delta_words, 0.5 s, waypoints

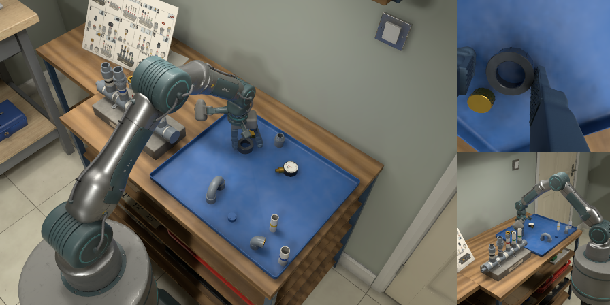R 42 1187 995, 0 100 0, -100 0 -6, 69. Base. Camera 1209, 1 78 63, 100 -1 0

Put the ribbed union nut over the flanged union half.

R right 1 down 5 tipright 1 close 40 B500500500
